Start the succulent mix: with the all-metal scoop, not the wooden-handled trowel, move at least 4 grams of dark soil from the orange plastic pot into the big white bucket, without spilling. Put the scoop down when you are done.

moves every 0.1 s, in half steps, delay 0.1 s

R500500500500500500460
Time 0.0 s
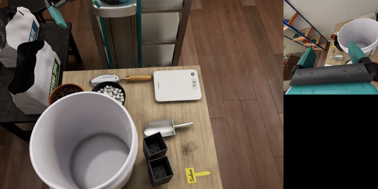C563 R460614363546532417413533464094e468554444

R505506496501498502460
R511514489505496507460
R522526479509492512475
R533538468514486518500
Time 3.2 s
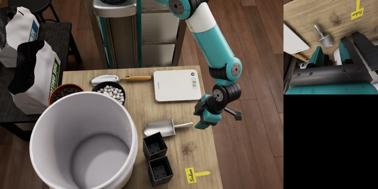C563 R553720332473596489499488401046e530620384

R528580545513480523500
R517578543511484517500
R504562526509490512500
R499546513
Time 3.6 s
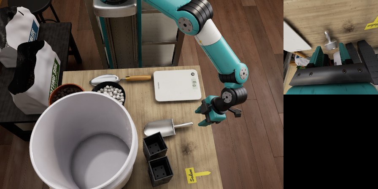C563 R558736341459591493513499401046e539643389

R498526505
R498512501
R500504500
hold
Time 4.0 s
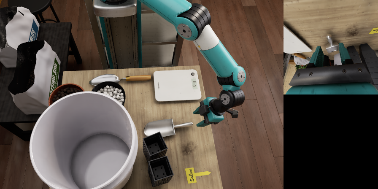C563 R558742342458591494514500401046e540650391

hold
R496512500500498500500
R489528500
R481548501500498500500
R477558501500496500500
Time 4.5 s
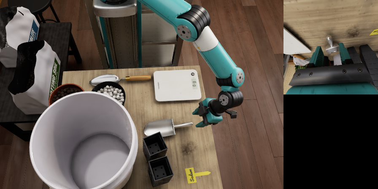C563 R557744342458591494515500401046e540652391

R476558499
R476552499
R481540497
R486532497
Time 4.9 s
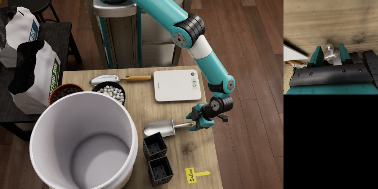C563 R552756342458591493517500401046e537661390

R488526498
R491518499
R496510500
hold
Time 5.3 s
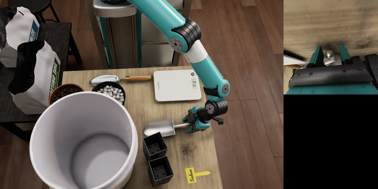C563 R549762341458591493517500401046e535667390

hold
R498502501500500500460
R498502501500500500460
R498502501500500500460
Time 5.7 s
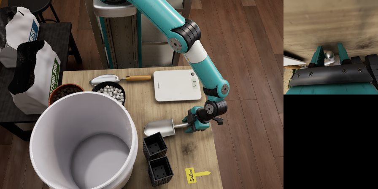C563 R549762341459591493517500401030e535666390

hold
R499502498
hold
hold
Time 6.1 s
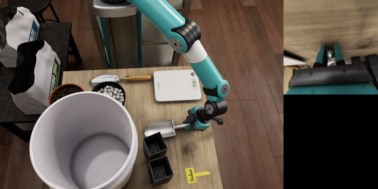C563 R549762341459591493517500401022e535666390

hold
R498484501
R498464501
R497434499499504498500
R496412500498508494500
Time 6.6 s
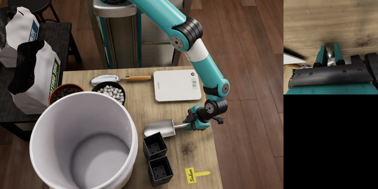C563 R549759341459591493517500401022e536661388

R487398501496512489500
R480394504495516483500
R472392505495518476500
R466394507494516474500
